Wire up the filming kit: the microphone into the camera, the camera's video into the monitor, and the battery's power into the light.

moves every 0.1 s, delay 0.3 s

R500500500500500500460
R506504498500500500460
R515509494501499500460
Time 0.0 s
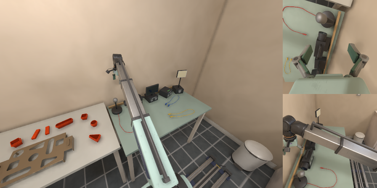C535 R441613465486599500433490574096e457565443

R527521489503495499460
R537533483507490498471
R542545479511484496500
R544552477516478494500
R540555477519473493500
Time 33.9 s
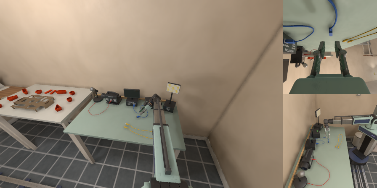C535 R498689434433574492512500401028e534644414

hold
R495507500
R491515500
R487522500500501500500
R487523500
R490520499
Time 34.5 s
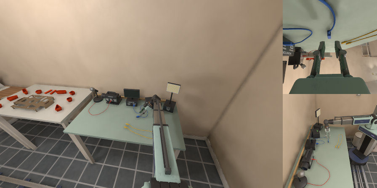C535 R498691434434575491513500401028e534646414

R493516499
R496510500
R498506500
hold
hold
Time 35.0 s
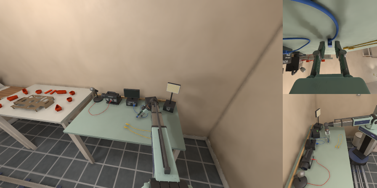C535 R493700433434574492512500401028e530653413

R500500500500500500472
hold
hold
hold
hold
hold
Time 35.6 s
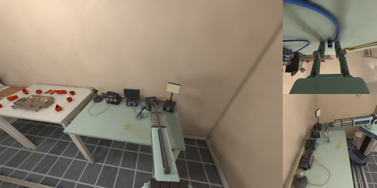C535 R493701434434574492512500401028e529655414

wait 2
R498490502
R493479505501501499500
R481468510505506495500
R469463515509511491500
R461467516513516486500
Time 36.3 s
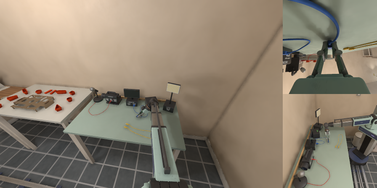C535 R492699434434575492512500401011e529654414

R458474516517520482500
R459482514519522480500
R461486513520523480500
R463490512520523480500
R465492512520523480500
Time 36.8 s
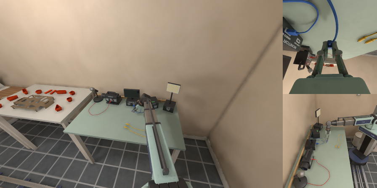C535 R478686441451585517493516401011e511638408

R466494511520523480500
R466496511520523480500
R466497511520523479500
R466498512519523479500
R466499512519523479500
